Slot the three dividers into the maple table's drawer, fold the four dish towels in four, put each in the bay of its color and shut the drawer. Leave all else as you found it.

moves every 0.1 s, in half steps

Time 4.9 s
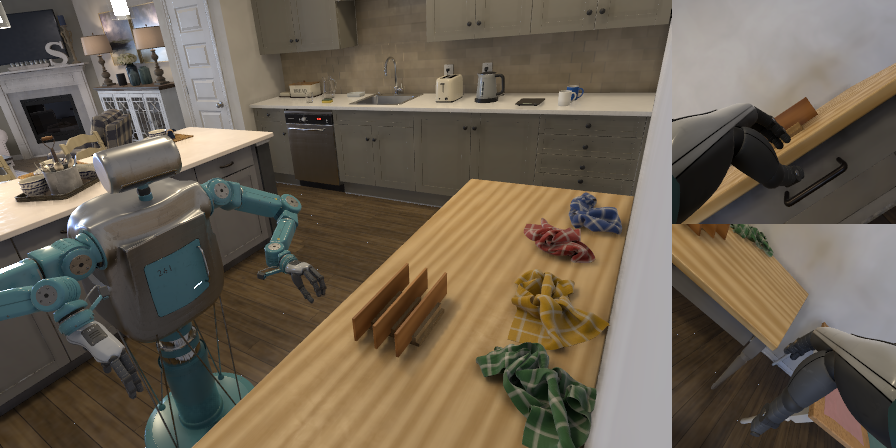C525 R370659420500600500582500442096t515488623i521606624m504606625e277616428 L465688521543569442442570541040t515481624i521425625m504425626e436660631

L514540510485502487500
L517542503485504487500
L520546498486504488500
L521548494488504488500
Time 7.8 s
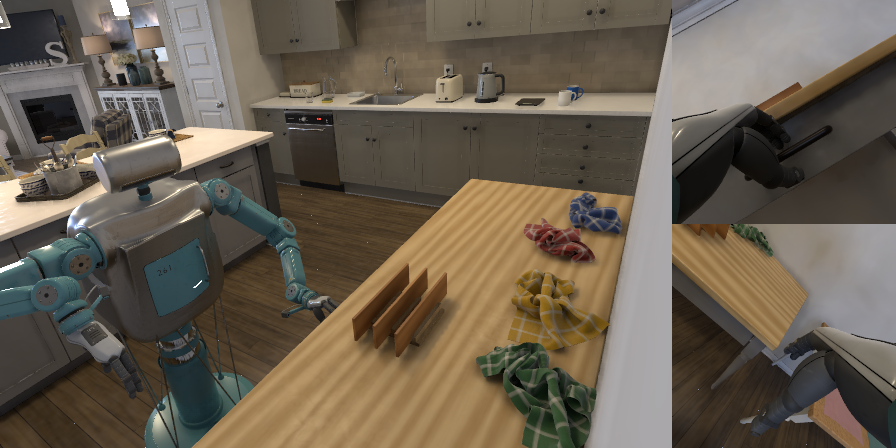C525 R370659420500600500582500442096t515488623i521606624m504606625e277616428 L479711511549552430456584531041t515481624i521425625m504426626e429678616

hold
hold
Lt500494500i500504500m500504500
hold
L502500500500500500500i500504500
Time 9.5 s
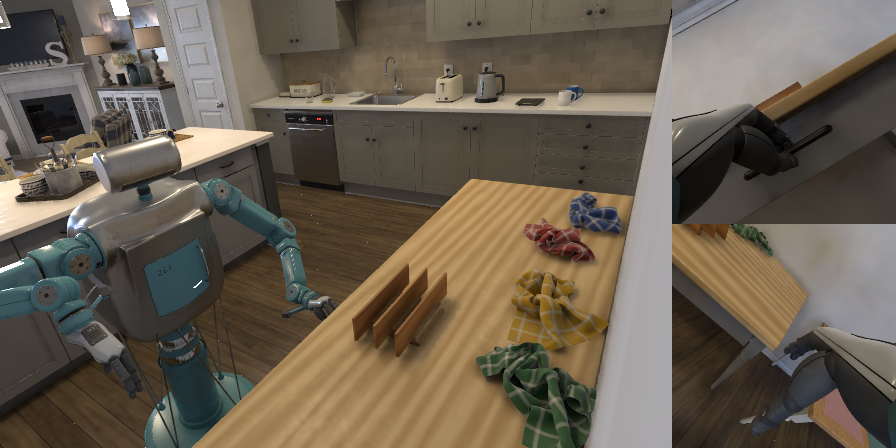C525 R370659420500600500582500442096t515488623i521606624m504606625e277616428 L480712511549552430456584531005t515463625i521443626m504443625e429678616

Li500500499m500504500
Lm500504500
Lt500496500i500505499m500500499
Lt501488496i499511497m500502498
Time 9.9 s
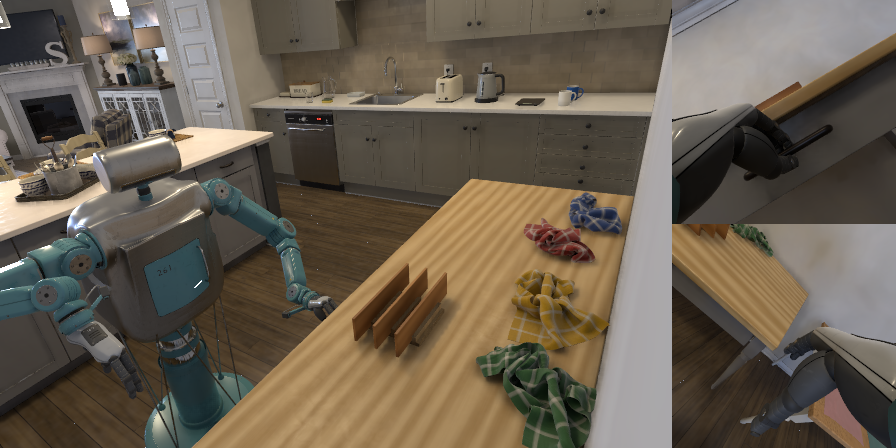C525 R370659420500600500582500442096t515488623i521606624m504606625e277616428 L480711511549552430456584531004t515464624i521443625m504447625e429678616

hold
Lt501488496i499511496
Lt501487495i499512495m500503499
Lt502484494i499514494
Lt502482493i499515494m500504499
Lt502480491i499517492m500504498
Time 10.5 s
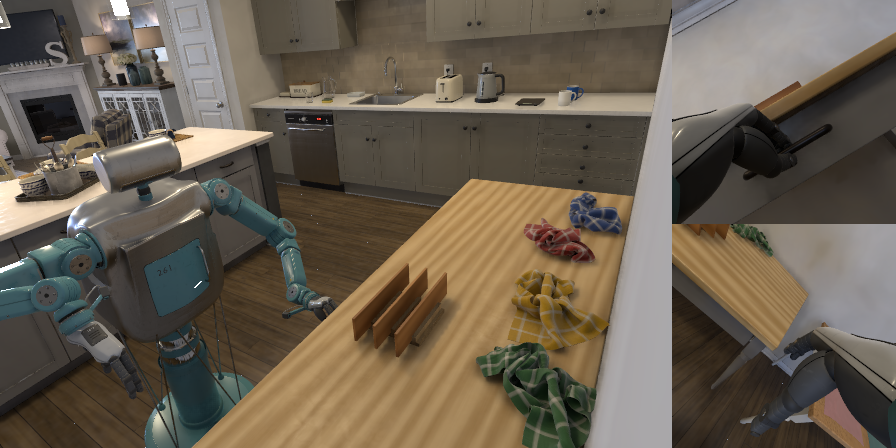C525 R370660420500600500582500442096t515488623i521606624m504606625e277616428 L480712511549552430456584531000t515461623i520446625m504449624e429678615

Lt503477490i499518492
Lt503478490i501519491
Lm500503499
Li498518492
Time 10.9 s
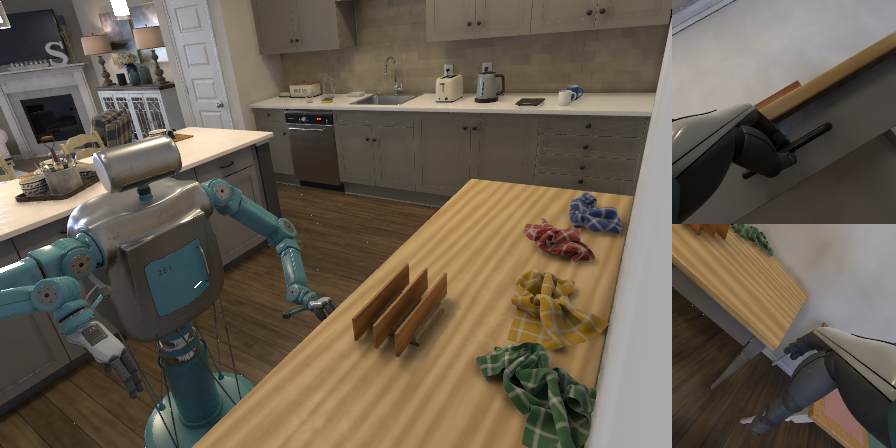C525 R370659420500600500582500442096t515488623i521606624m504606625e277616428 L480712511549552430455584531000t515459623i518447624m504451622e429678615

hold
Li501518492m501503498
hold
hold
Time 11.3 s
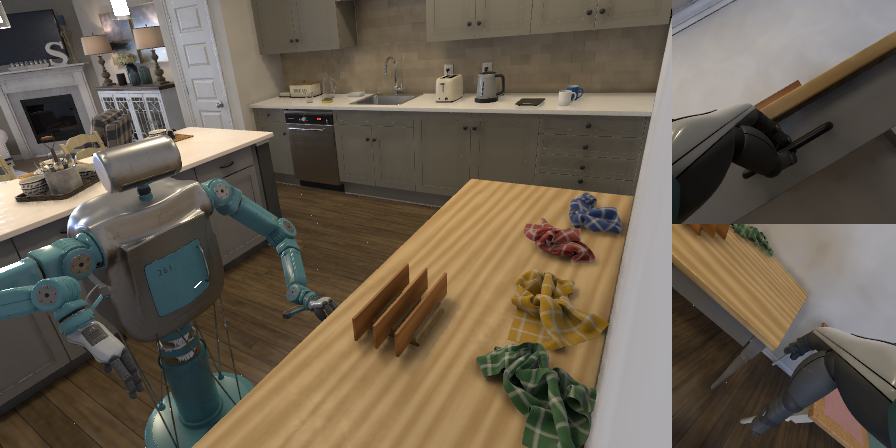C525 R370659420500600500582500442096t515488623i521606624m504606625e277616428 L480712511549552430455584531000t516459623i522448625m505453622e429678615

L496494501
L494494501
L491494504
L487494507
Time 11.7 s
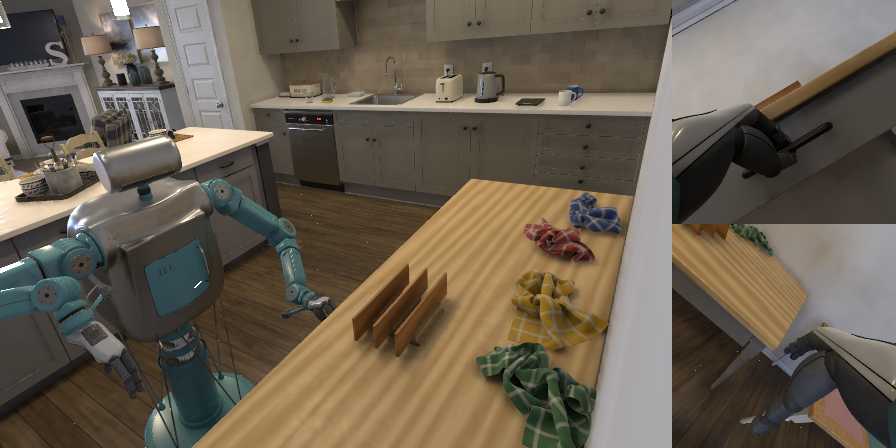C525 R370660420500600500582500442096t515488623i521606624m504606625e277616428 L479712512549552430455584531000t516459623i521448625m505453622e429678616

L487494507
L487494507
L487494507t501479491
L487494507
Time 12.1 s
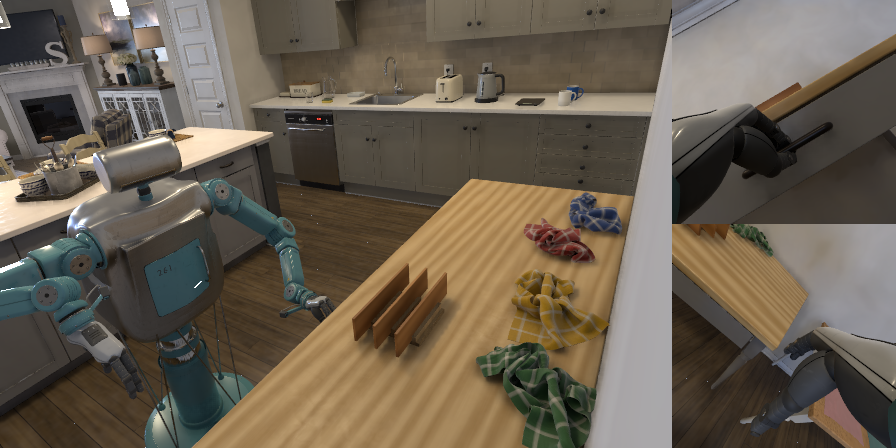C525 R370660420500600500582500442096t515488623i521606624m504606625e277616428 L477712513549552430455584531000t516459623i521448625m505453622e428678618

L487494507
L487494507e504494509
L487494507
L487494507
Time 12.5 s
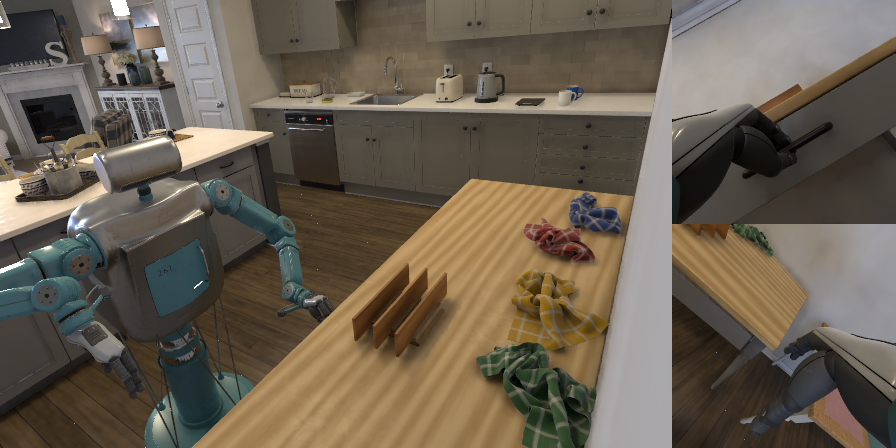C525 R370660420500600500582500442096t515488623i521606624m504606625e277616428 L475712514549552430455584531000t516459623i521448625m505453622e428677619

L485494507
L485494507
L487494507
L487494507
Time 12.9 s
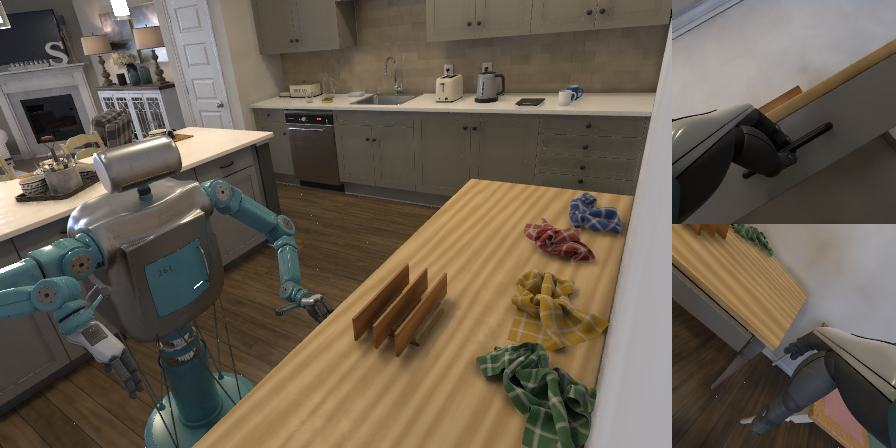C525 R370659420500600500582500442096t515488623i521606624m504606625e277616428 L473712516549552430455584531000t516459623i521448625m505453622e427677621

L487494507
L489494504
hold
hold
L496494501t503477490i498517492
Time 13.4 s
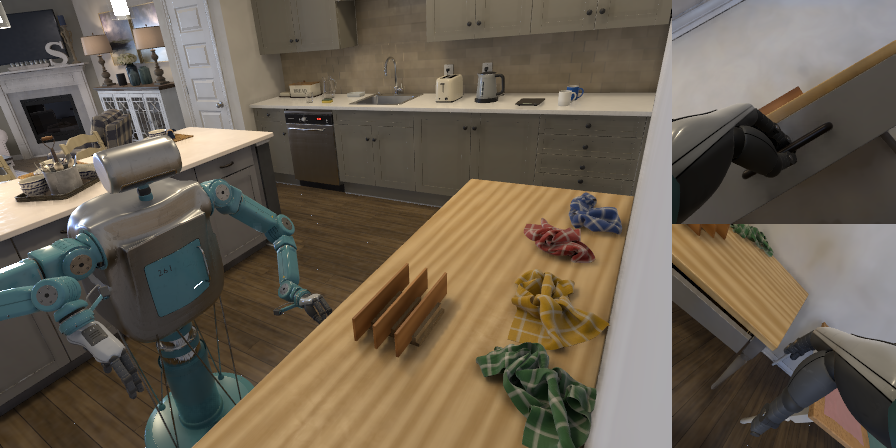C525 R370659420500600500582500442096t515488623i521606624m504606625e277616428 L472712517549552430455584531000t516459623i521448625m505453622e427677622

L493494503
L485494507
L474494513
L465494521
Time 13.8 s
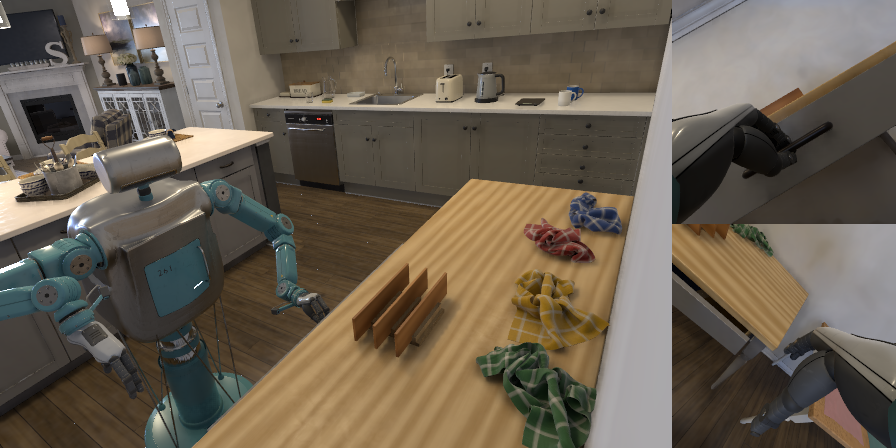C525 R370660420500600500582500442096t515488623i521606624m504606625e277616428 L469712519549552430455584531000t516459623i522448625m505453622e426676623

L460494524
L458494526
L456494527
L456494527
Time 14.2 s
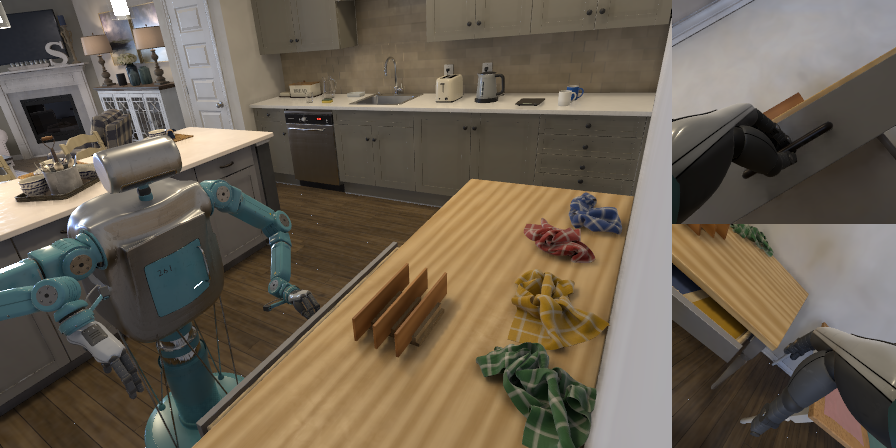C525 R370660420500600500582500442096t515488623i521606624m504606625e277616428 L461712524549552430455584531000t516459623i522448625m505453622e423675629

L456494527
L456494527
L456494527
L456494527
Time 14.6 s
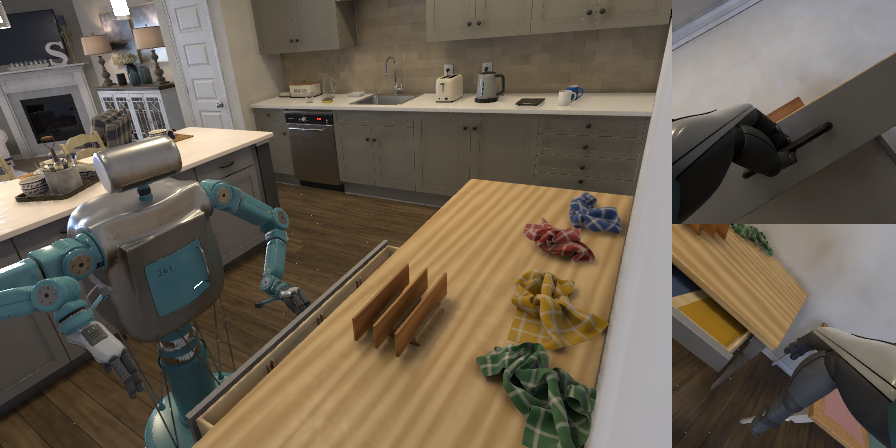C525 R370660420500600500582500442096t515488623i521606624m504606625e277616428 L453712530549552430455584531000t516459623i522448625m505453622e421673634

L456494527
L456494527
L456494527
L456494527
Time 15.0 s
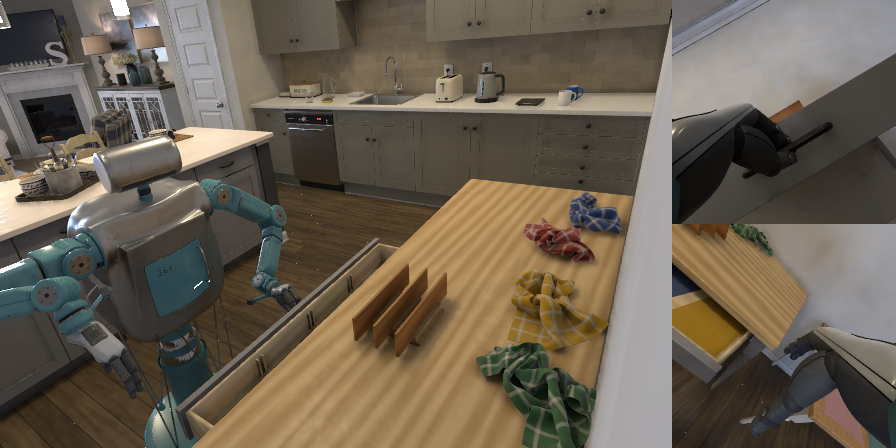C525 R370660420500600500582500442096t515488623i521606624m504606625e277616428 L445712536549552430455584531000t516459623i522448625m505453622e418671638

L456494527
L456494527
L454494527
L454494527
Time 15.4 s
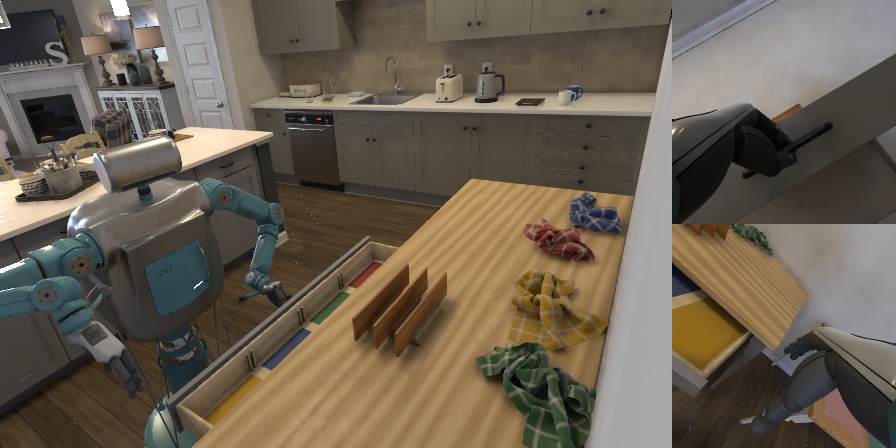C525 R370660420500600500582500442096t515488623i521606624m504606625e277616428 L438712541549552430455584531000t516459623i522448625m505453622e415669642

L456494525
L456494525
L456494525
L458494524
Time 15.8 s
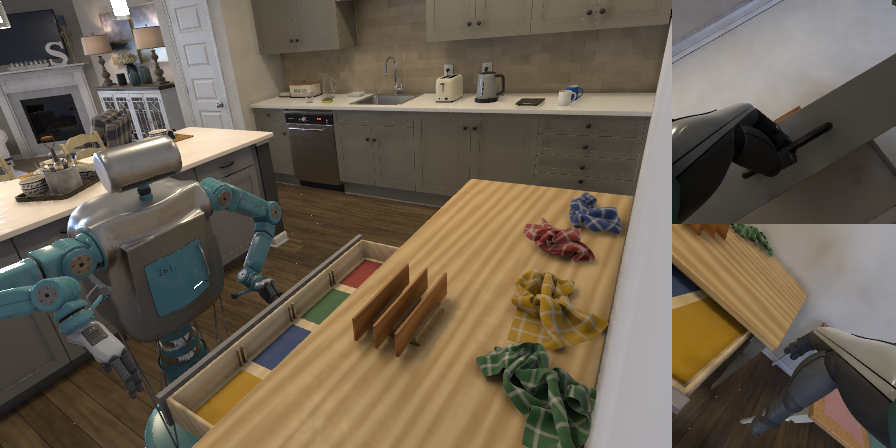C525 R370659420500600500582500442096t515488623i521606624m504606625e277616428 L430712547549552430455584531000t516459623i522448625m505453622e413668645

L467494519
L476494513
L485494505
hold
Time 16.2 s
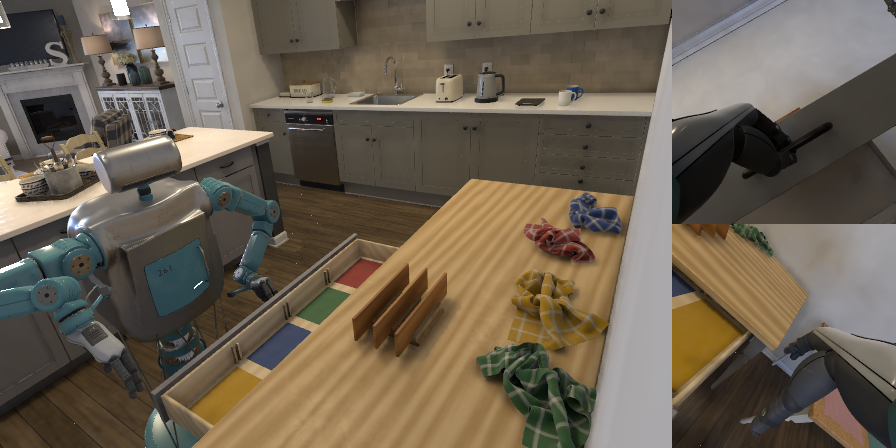C525 R370659420500600500582500442096t515488623i521606624m504606625e277616428 L425712550549552430455584531000t516459623i522448625m505453622e411667646

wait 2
L492494501
L490494502
L489494504
L487492505
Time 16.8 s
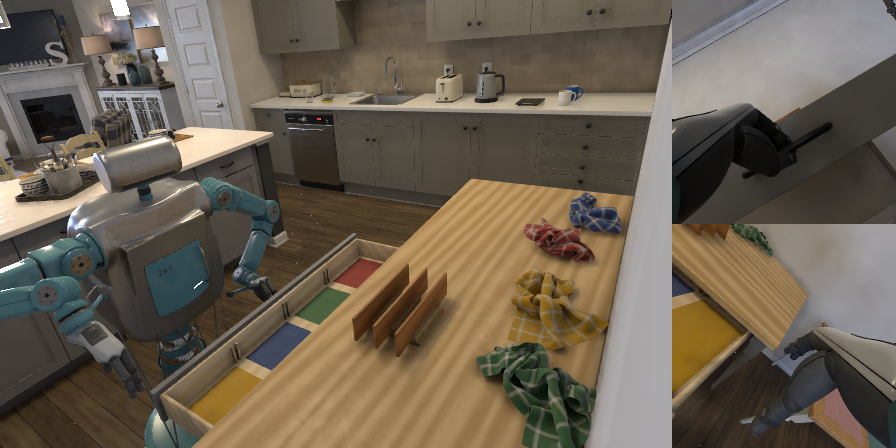C525 R370659420500600500582500442096t515488623i521606624m504606625e277616428 L424712550549552430455584531000t516459623i522448625m505453622e411667646

L485492505
L485494507
L485494507
L485494507
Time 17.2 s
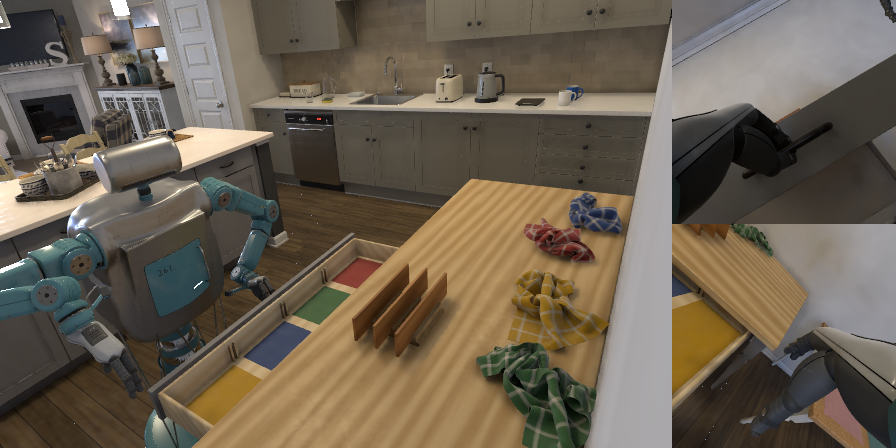C525 R370659420500600500582500442096t515488623i521606624m504606625e277616428 L422712552549552430455584531000t516459623i522448625m505453622e410666647

L485494507
L485494505
L485494505
L485494507
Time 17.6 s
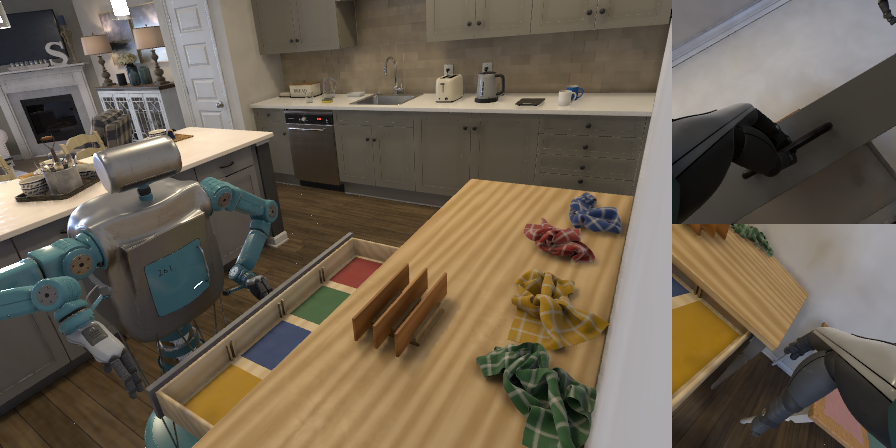C525 R370659420500600500582500442096t515488623i521606624m504606625e277616428 L420712553549552430455584531000t516459623i522448625m505453622e409666648

L485494507
L485494507
L487494507
L487494507
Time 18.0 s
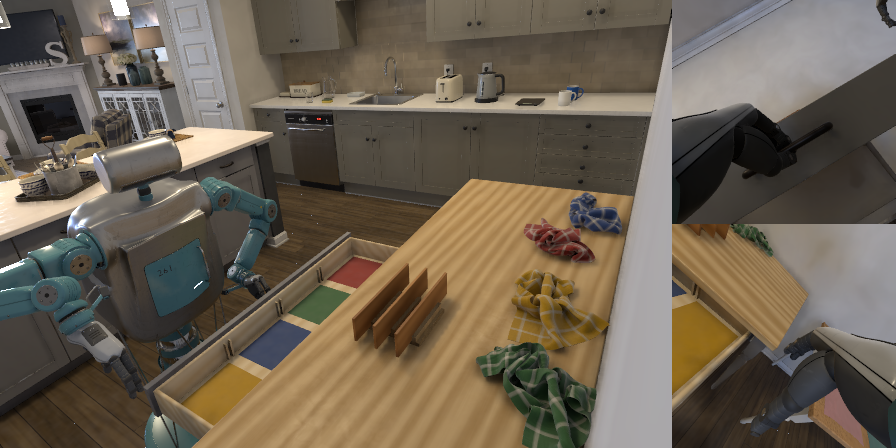C525 R370659420500600500582500442096t515488623i521606624m504606625e277616428 L418712555549552430455584531000t516459623i522448625m505453622e409666648

L485492507
L485494507
L485494507
L487494507
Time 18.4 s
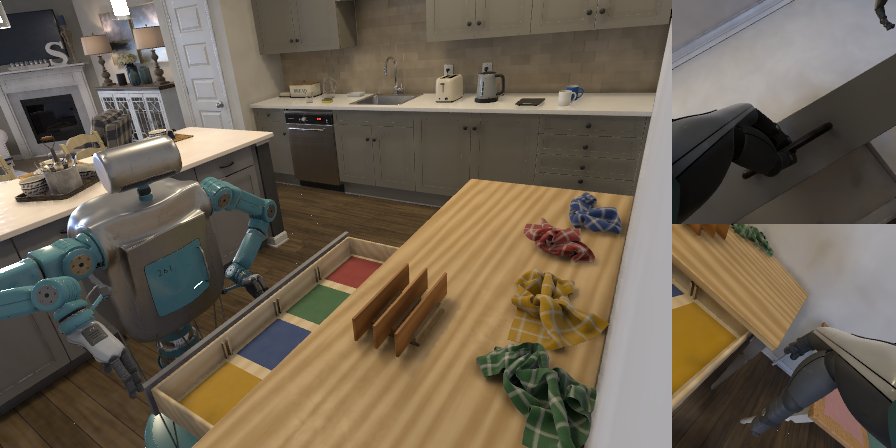C525 R370659420500600500582500442096t515488623i521606624m504606625e277616428 L416712556549552430455584531000t516459623i522448625m505453622e408665649

L485494507
L485494507
L485494507
L487494507
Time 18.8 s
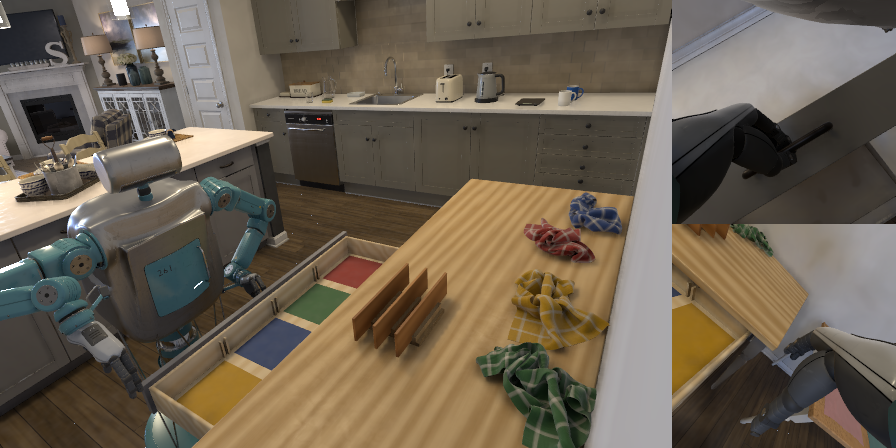C525 R370659420500600500582500442096t515488623i521606624m504606625e277616428 L414712558549552430455584531000t516459623i522448625m505453622e407665649

L485492507
L485494507
L485494507
L487494507
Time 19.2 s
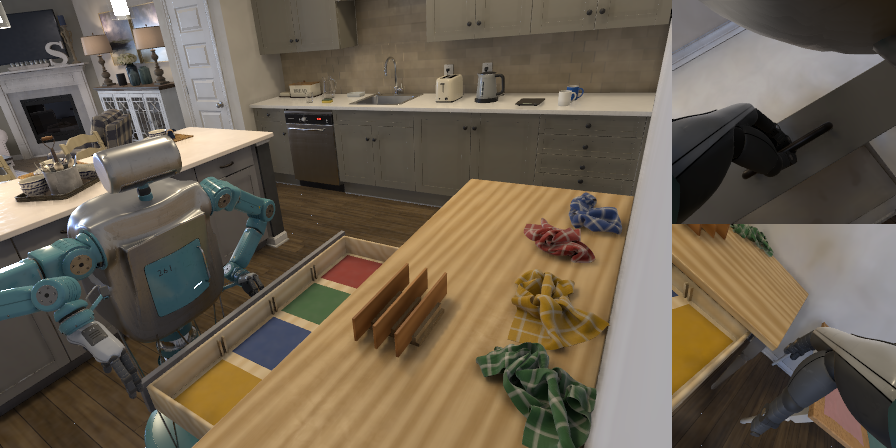C525 R370659420500600500582500442096t515488623i521606624m504606625e277616428 L412712559549552430455584531000t516459623i522448625m505453622e407665650

L487494507498502500500
L485492507
L485492507
L485494507
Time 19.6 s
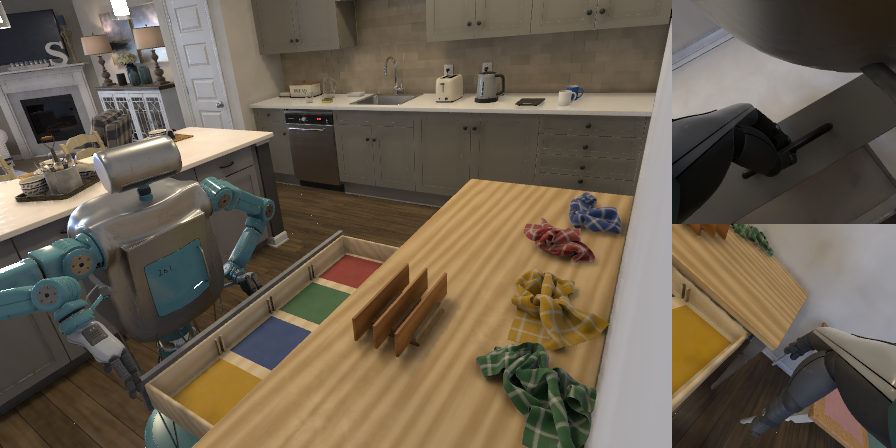C525 R370659420500600500582500442096t515488623i521606624m504606625e277616428 L410712560549552430455584531000t516459623i522448625m505453622e406665650

L485494507
L485494507
L485494507
L487494507
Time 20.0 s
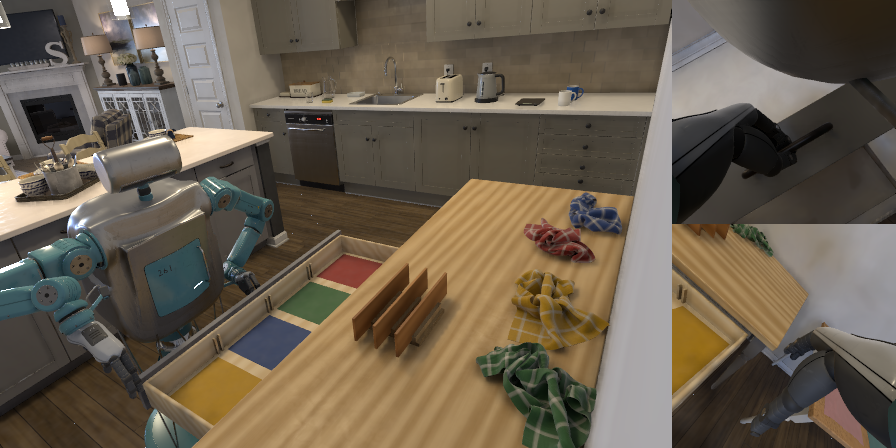C525 R370659420500600500582500442096t515488623i521606624m504606625e277616428 L408712562549552430455584531000t516459623i522448625m505453622e405665651

L485494507
L485494507
L485494509
L481492510
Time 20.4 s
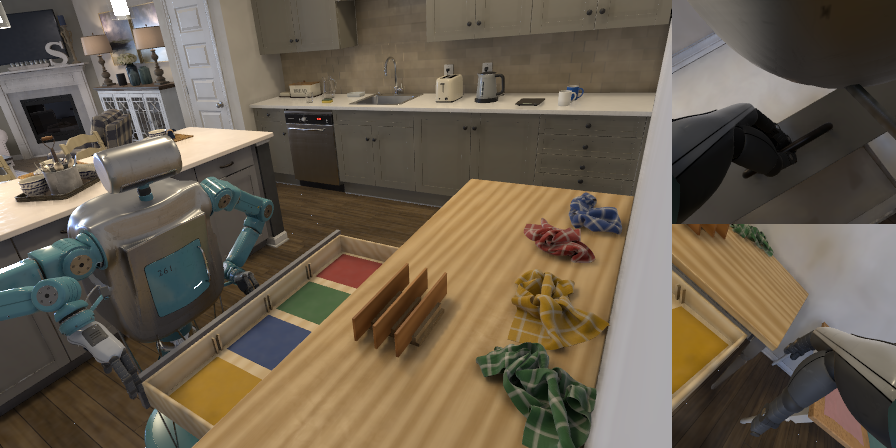C525 R370660420499600500582501442096t515488623i521606624m504606625e277616428 L407712562549551430455584530000t516459623i522447625m505452622e405665651

L500500500500500500500
hold
hold
L496496501
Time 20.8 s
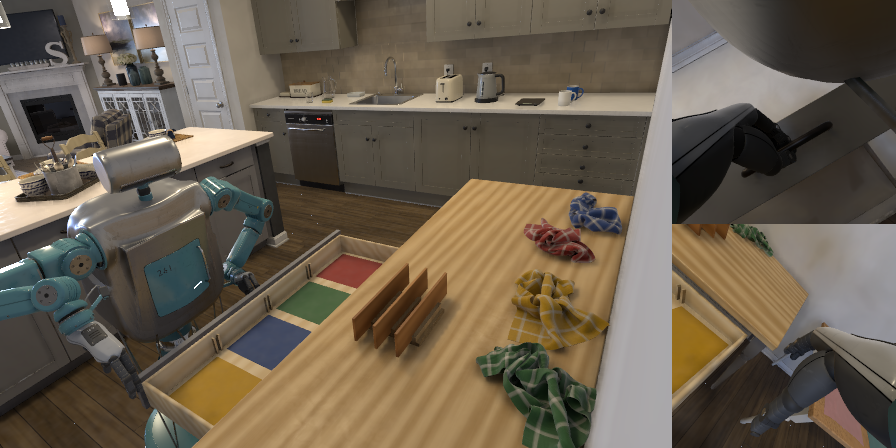C525 R370660420500600500582500442096t515488623i521606624m504606625e277616428 L408713562549551430455584530000t516458623i522448625m505452622e405665651

hold
hold
L500500500
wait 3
Lt501487495i498511496m500502500
Lt500498499i500502499m500501500
Lt500501500i500499500m500499500
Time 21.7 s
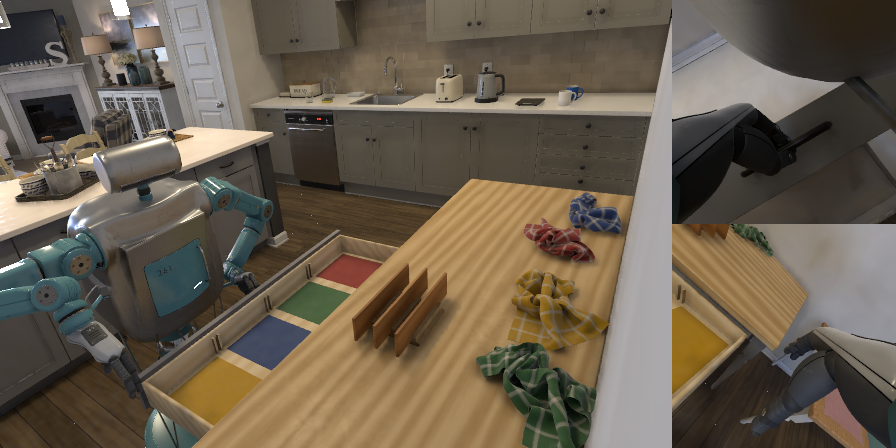C525 R370660420500600500582500442096t515488623i521606624m504606625e277616428 L408713562549551430455584530000t516458623i521448625m505452622e405665651

Lt500501500i501499500m500498500
Lt500501500i500498500m500497500
Lt500502500i500498500m500497500
Lt500509500i500489500m500490501
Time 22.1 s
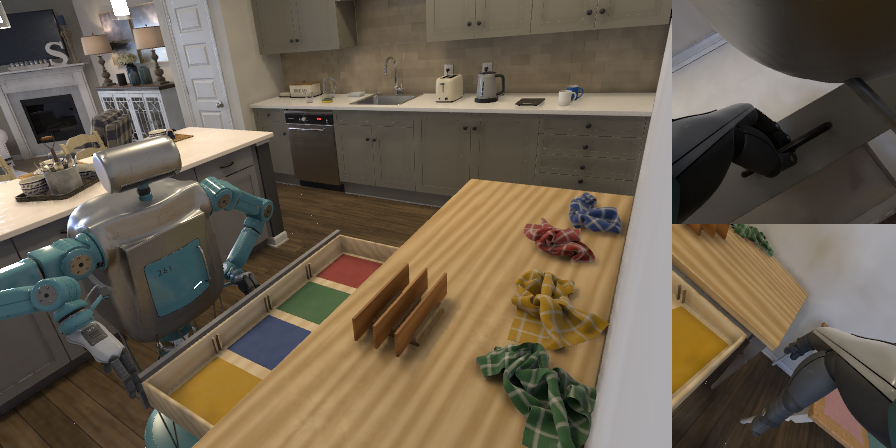C525 R370659420500600500582500442096t515488623i521606624m504606625e277616428 L407713562549551430455584530000t516461623i522445625m505449622e405665651

Lt499517501i500486500m500484502
Lt499517501i500485500
Lt499511501m499487502
Li499495500m499492501
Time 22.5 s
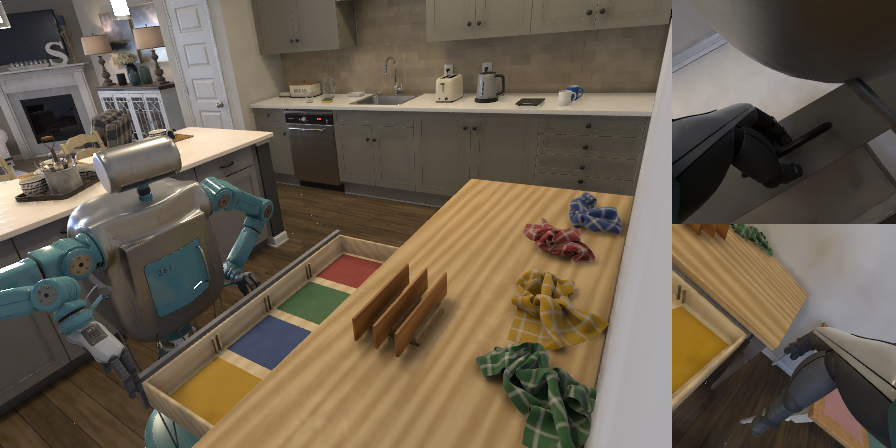C525 R370659420500600500582500442096t515488623i521606624m504606625e277616428 L407713562549551430455584530032t515478624i522429625m505432625e405665651

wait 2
Lm500498501
hold
Lm500498501
hold
Lm500497500
hold
L500498502
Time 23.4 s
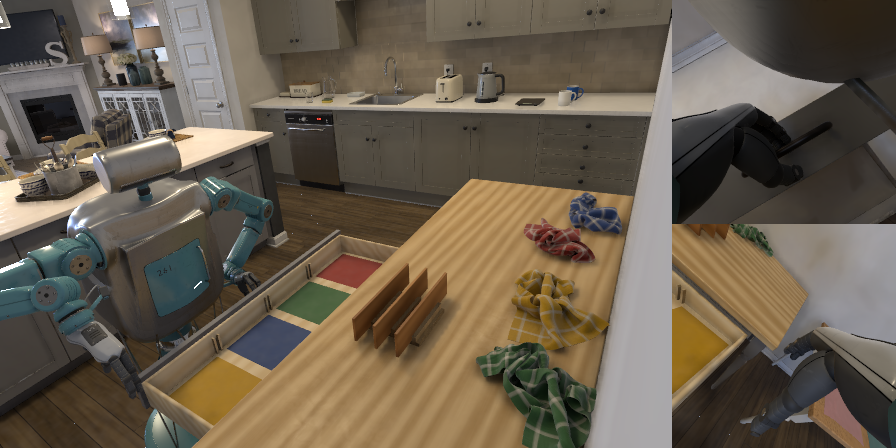C525 R370659420500600500582500442096t515488623i521606624m504606625e277616428 L407713562549551430455584530036t515479624i521427625m504428625e405665651

L499496506
L496492513
L496490519
L499490527m500501500
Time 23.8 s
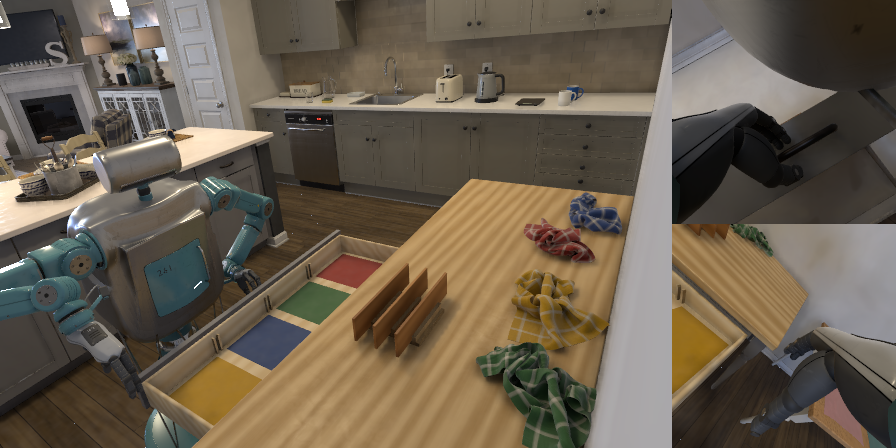C525 R370659420500600500582500442096t515488623i521606624m504606625e277616428 L407711565549552430455584531037t515479624i521427625m504426625e405663652

L506486533500502500500
L509484537500504500500
L511480539500504500500
L514478542500504500500
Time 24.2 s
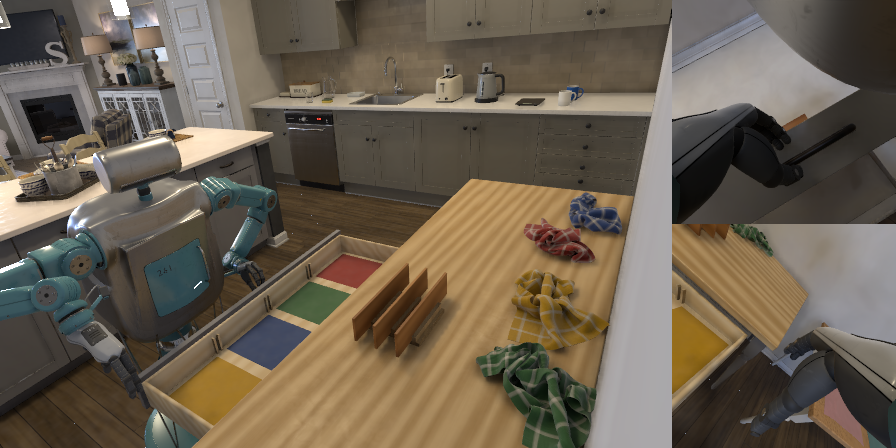C525 R370659420500600500582500442096t515488623i521606624m504606625e277616428 L409708572547552429456584532036t515479624i521427625m504427625e410655654

L518476543500506498500
L523474545500508498500
L527468546500506498500
L531462543500506498500
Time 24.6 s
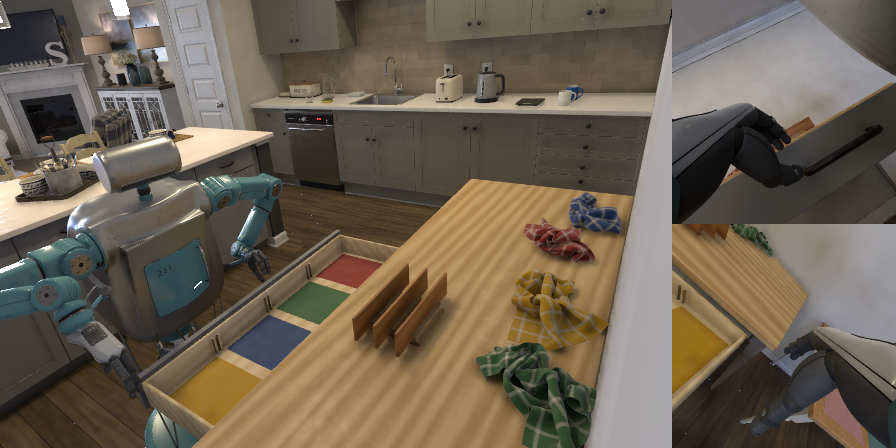C525 R370659420500600500582500442096t515488623i521606624m504606625e277616428 L414701583544551426458584534036t515479624i521427625m504427625e417644656

L534458540500506498500
L540454537500504498500
L542452531499502496500
L547452522
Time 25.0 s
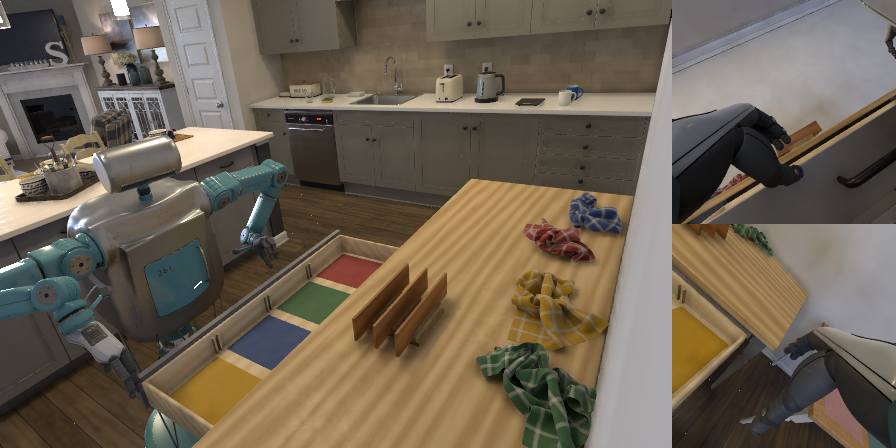C525 R370659420500600500582500442096t515488623i521606624m504606625e277616428 L421692590542551425461585536036t515479624i521427625m504427625e425630654

L553452510502498498500
L558454497504498499500
L564460486506498499500
L568466475506496501500
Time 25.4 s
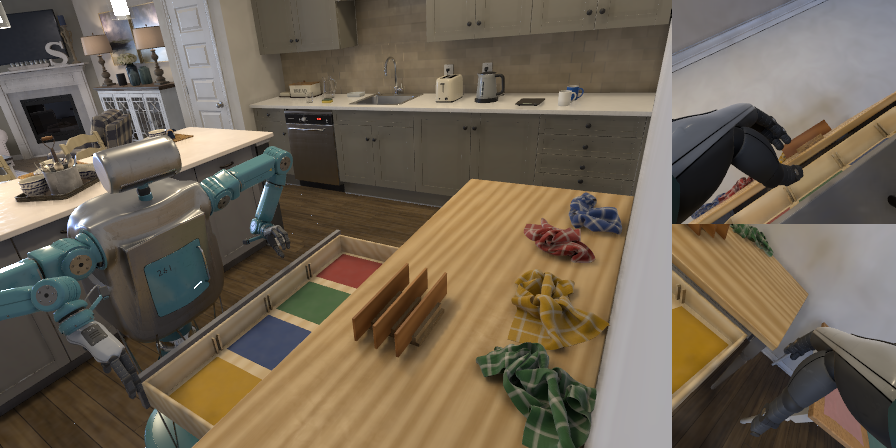C525 R370659420500600500582500442096t515488623i521606624m504606625e277616428 L436682589543553427461584538036t515479624i521427625m504427625e432616649

L571472464509494504500
L575478455511494506500
L577482447513494506500
L581484442516494507500
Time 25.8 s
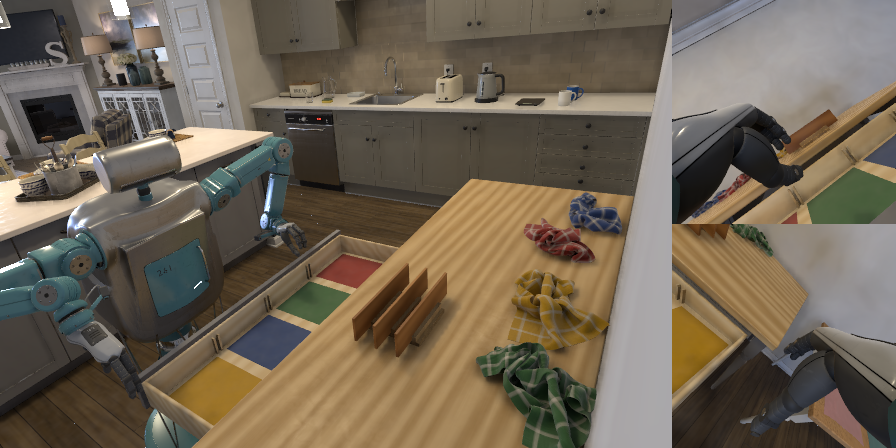C525 R370659420500600500582500442096t515488623i521606624m504606625e277616428 L450678580544560433456579543036t515479624i521427625m504427625e435604643

L580484440516492509500
L576482439516492509500
L574482439516492511500e503464481
L570480440519492513500e505464475
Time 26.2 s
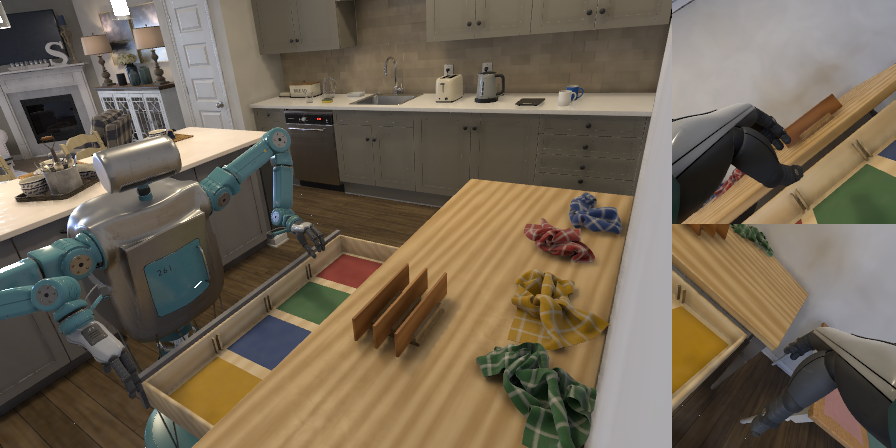C525 R370659420500600500582500442096t515488623i521606624m504606625e277616428 L468674566541572444447569550036t515479624i521427625m504427625e435596640

L564478439519492515500e502470479
L559472438521492516500e499478484
L555470437522492518500e504474479
L551468437522494520500e512460455
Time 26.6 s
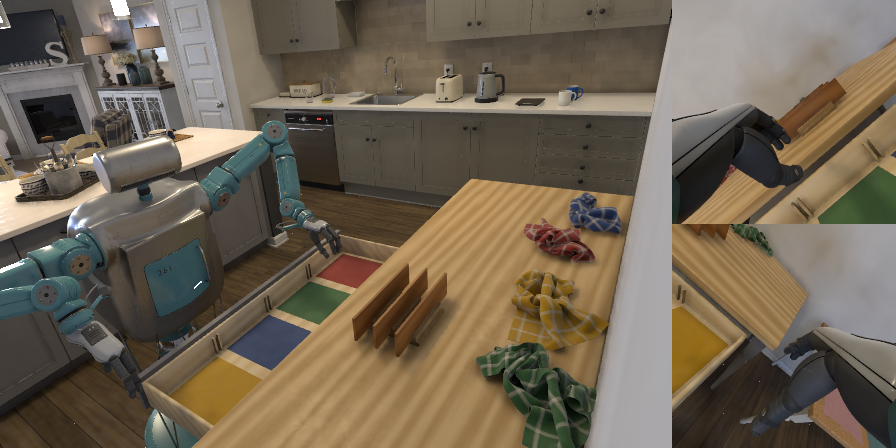C525 R370659420500600500582500442096t515488623i521606624m504606625e277616428 L480669553534585459436553556036t515479624i521427625m504427625e436590635

L547468436523494522500e516442424
L545464435525492522500e512428400
L543464435525492522500e503426385
L538470442522492520500e495438389
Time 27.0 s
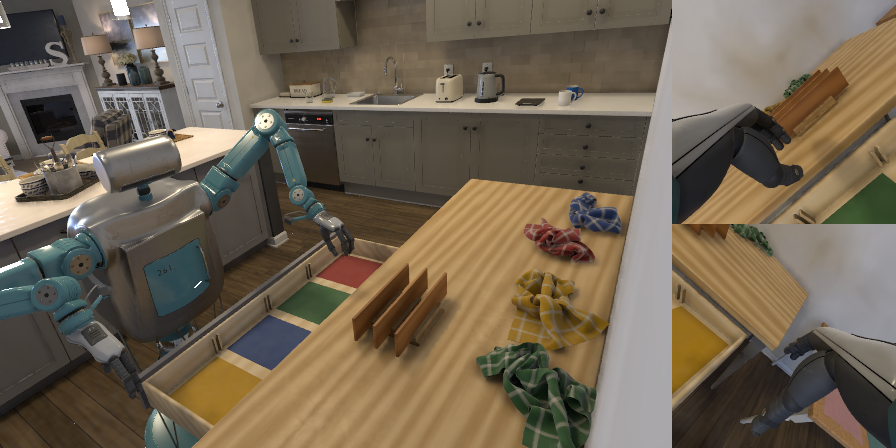C525 R370659420500600500582500442096t515488623i521606624m504606625e277615428 L488663542522594475428533560036t515479624i521427625m504427625e438575615

L528478456515494515500e495464420
L523484469510496512500e500488457
L520484476510496508500e506502480
L519486474510496508500e510508488
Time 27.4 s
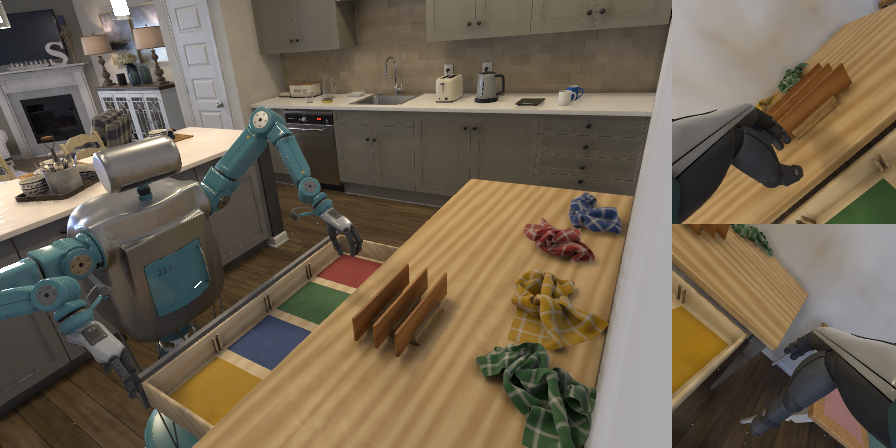C525 R370659420500600500582500442096t515488623i521606624m504606625e277616428 L493659534513598486423519560036t515479624i521427625m504427625e437571603

L519486472510496508500e514512487
L521486470510496510500e518516486
L521484470510496512500e521520484
L521486470513496514500e523524481
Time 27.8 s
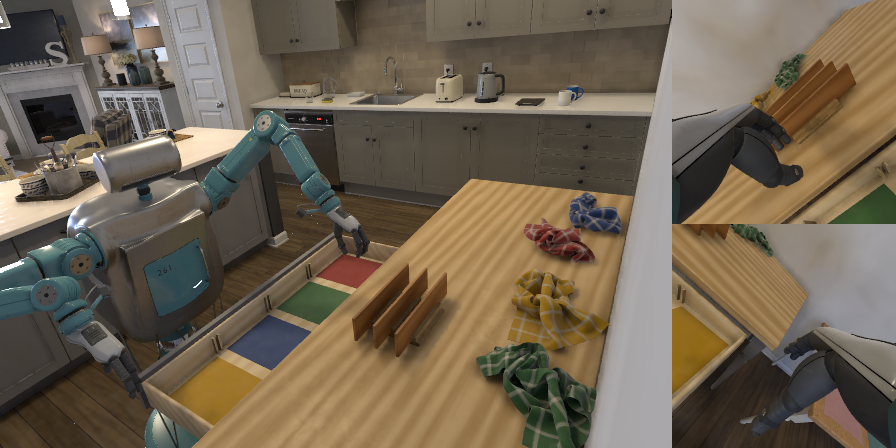C525 R370659420500600500582500442096t515488623i521606624m504606625e277616428 L497656527505600494420508559036t515479624i521427625m504427625e441574599

L519486472510498510500e521524480
L514490477508498509500e517520483
L508494486505498505500e510514490
Le505506495
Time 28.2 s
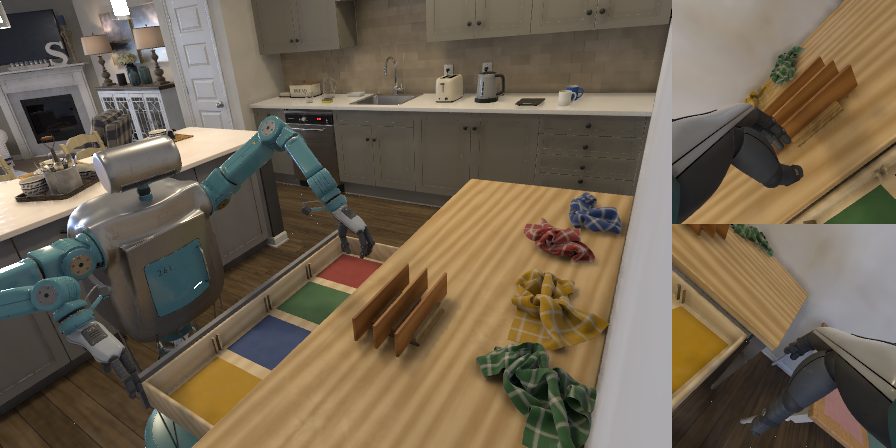C525 R370660420500600500582500442096t515488623i521606624m504606625e277616428 L499654523500600500419500558036t515479624i521427625m504427625e445578596

hold
hold
L500500502
hold
B503499500
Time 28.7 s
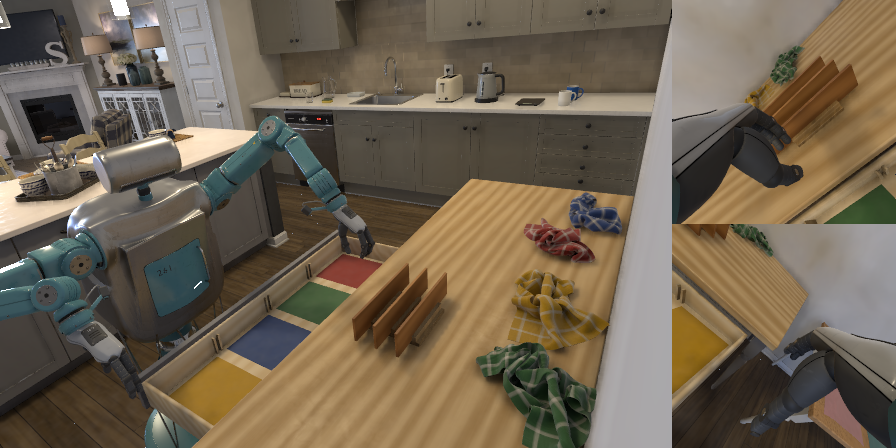C525 R370659420500600500582500442096t515488623i521606624m504606625e277616428 L499654524500600500419500558036t515479624i521427625m504427625e445579596

B513495500
B527490500
B539485501
B543483501
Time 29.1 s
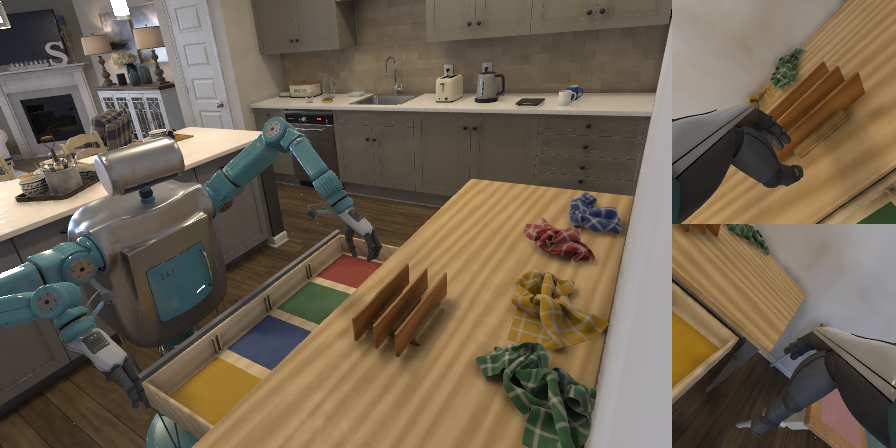C525 R376659411500600500582500442096t515488623i521606624m504606625e283616418 L506654515500600499418501558036t515479624i521427625m504427625e451579587

B539485501
B528490500
B513495500
hold
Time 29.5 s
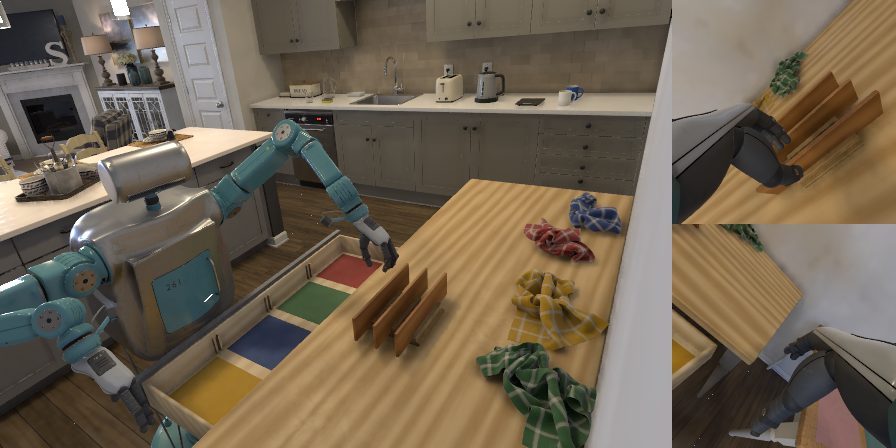C525 R384660399499600500582501442096t515488623i521606624m504606625e291616407 L514655503500600500418500558036t515479624i521427625m504427625e458579575

hold
hold
hold
hold
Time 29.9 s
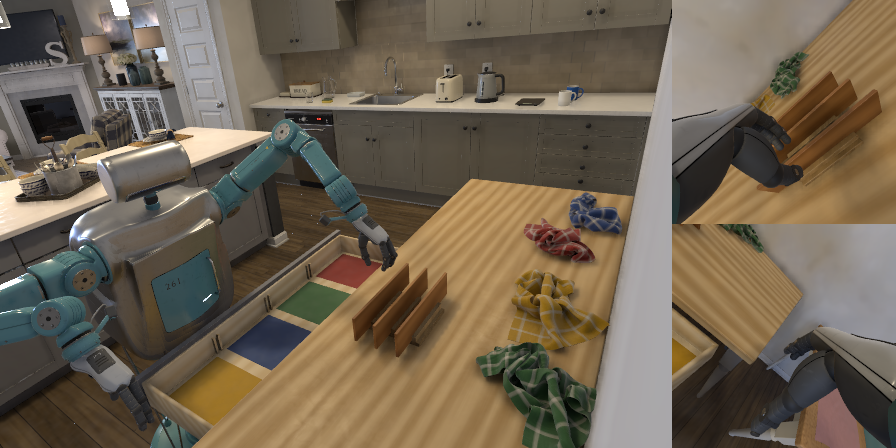C525 R384660400500600500582500442096t515488623i521606624m504606625e290616407 L513654504500600500418500558036t515479624i521427625m504427625e458579576

hold
L502504498
L502510491e508512499
L505516485e515522495
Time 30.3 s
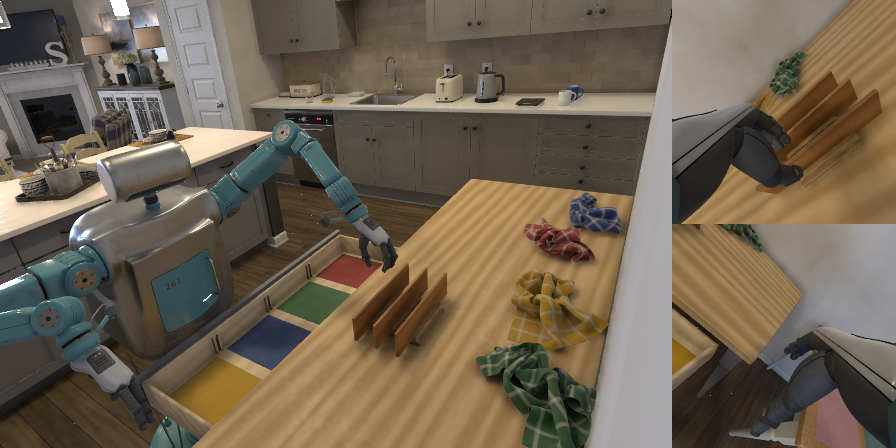C525 R383659400500600500582500442096t515488623i521606624m504606625e290616407 L513655503500600500418500558036t515479624i521427625m504427625e459580575

L506522480e519528492
L508528476e520530486
L508530476500502500500e520534488
L506532478e519534490
